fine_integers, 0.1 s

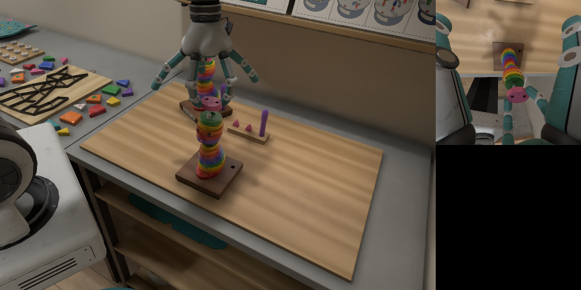R 466 70 230, -5 -15 -99, -41 -90 16, 119, tips 0 -119 127, 111 -36 130, 27 32 147, -26 33 146, -111 -36 130. Base. Camera 157 -409 570, 44 62 -65, 83 -56 3
46555,6958,23015,29103,-6385,-226,11943,0,-11880,12688,11140,-3627,12952,2741,3219,14670,-2568,3331,14644,-11103,-3565,12971,0,0,0

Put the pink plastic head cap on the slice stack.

46565,7017,21902,29120,-6377,-214,10434,0,-11825,12719,11123,-3655,12939,1912,2992,14527,-1731,3279,14487,-11120,-3665,12872,-1,-2,1
